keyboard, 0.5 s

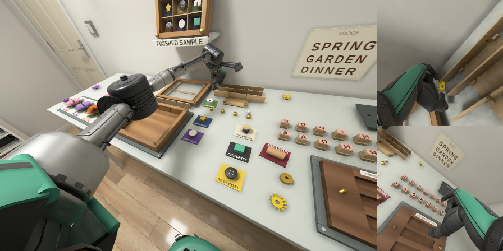R 367 194 109, 0 100 0, 51 0 86, 57, tips 15 -2 124, 15 96 125, 6 43 74, -10 40 66, -22 39 59. L 103 337 621, -19 97 13, -56 0 -83, 23, tips 16 -21 107, 17 -73 107, 6 -44 71, -10 -40 64, -22 -39 57. Base. Head 31 30. Camera 1164, -10 69 72, 99 15 0

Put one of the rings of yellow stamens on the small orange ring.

L> a1 f3 x10 thumb 2 -8 0 index 1 9 1 middle 0 0 2 ring 0 0 2 little 0 0 2
